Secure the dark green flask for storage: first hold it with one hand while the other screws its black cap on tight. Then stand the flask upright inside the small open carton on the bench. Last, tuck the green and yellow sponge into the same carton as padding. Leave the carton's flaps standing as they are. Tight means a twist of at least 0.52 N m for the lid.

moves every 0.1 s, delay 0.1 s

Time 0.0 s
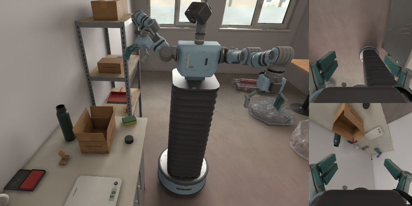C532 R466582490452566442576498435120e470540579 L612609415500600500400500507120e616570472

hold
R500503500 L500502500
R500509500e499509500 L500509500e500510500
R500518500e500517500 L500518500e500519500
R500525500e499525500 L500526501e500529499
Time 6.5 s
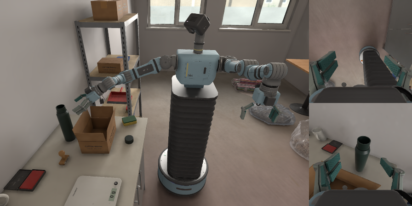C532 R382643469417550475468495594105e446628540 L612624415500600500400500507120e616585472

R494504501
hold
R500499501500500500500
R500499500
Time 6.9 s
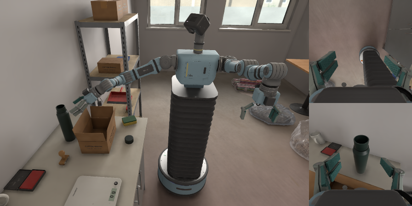C532 R379645469417550474470500596105e447629539 L612624415500600500400500507120e616585472

hold
hold
R488506497
R476511495
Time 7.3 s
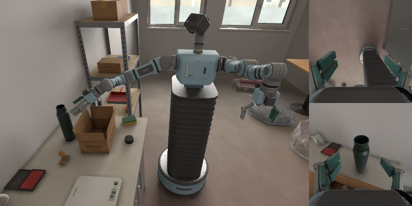C532 R377646469417550475471500596105e447630537 L612624415500600500400500507120e616585472

R471515492
R471516492
R475515492 L500500500
R480512494
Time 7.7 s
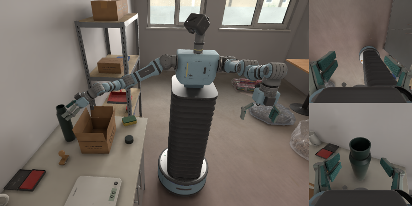C532 R365652466418551475471500596105e451632526 L611624414500600500400500507120e616586472

R484509495
R489506496
R494504497
R498501499
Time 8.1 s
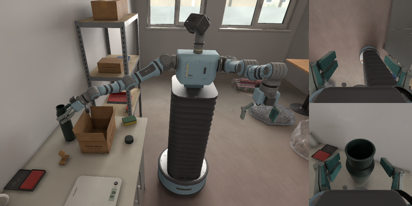C532 R360655464418550475471500596105e453629519 L612624415500600500400500507120e616586472

hold
R501499500500500500460
R500499500500500500460
R500500500500500500460
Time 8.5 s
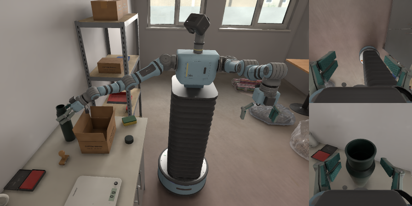C532 R360655464417550475471500596097e453628518 L612624415500600500400500507120e616586472

R500500500500500500460
R501500500500500500461
hold
R500498500
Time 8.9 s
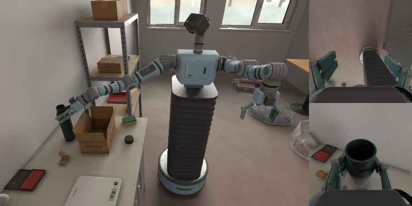C532 R360656464417550475471500596064e453628518 L612624415500600500400500507120e616586472

R500489500
R501477500500500501500
R503463498499499502500
R506453495499498503500
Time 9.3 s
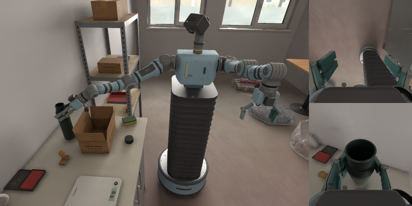C532 R360651463418551475471499596064e453627518 L611624414500600500400500507120e616586472

R510446491499496505500
R514443488499494506500
R519444485499492507500
R523444483499490507500
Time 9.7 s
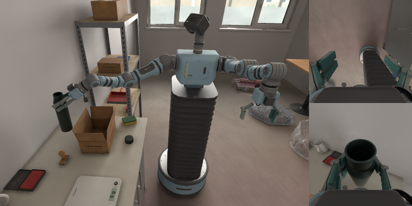C532 R364630460417547470465498594064e451624518 L611624415500600500400500507120e616585472

R528447482499489507500
R533451481499489507500
R540457480499488506500
R545463479499487505500
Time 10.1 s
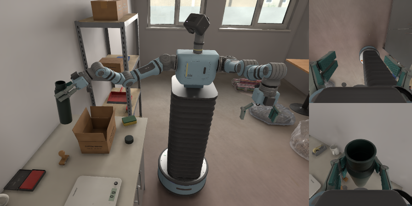C532 R379609451419540456450494586064e452622517 L611624415500600500400500507120e616586472

R549472478499486504500
R552480478499486503500 L500500500499501501485
R554487479500487502500 L493505495498504503500
R556492479501487501500 L485511490496508506500
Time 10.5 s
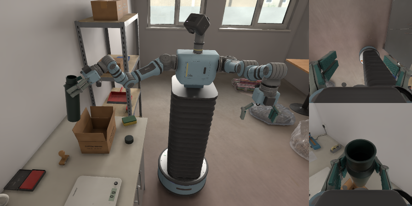C532 R396601443426537444437492577064e453623515 L611624414499600499400500508112e616586471

R557496479501486501500 L478514487494511508500
R557500480500486500500 L475515486492513510500
R558504481500486500500 L472516486490514511500
R559507482500487500500 L470517487490515512500
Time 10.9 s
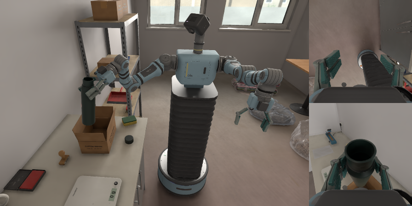C532 R419601435437539432424491565064e458627510 L601630409488599492404490525105e614592470

R558509483501487499500 L470517490490515512500
R558512484501486498500 L471516493489514512500
R556514485501486499500 L472516496489514512500
R557517486501487499500 L472516499489514512500
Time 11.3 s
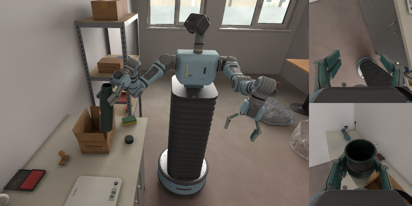C532 R445607428453541422413491548064e468636502 L587638405467593482415480549105e613611469

R555519488501487498500 L473515502489514511500
R556521488501487498500 L474515504488513511500
R555522489501487498500 L474515505488513511500
R556523490501487498500 L473516507488513512500
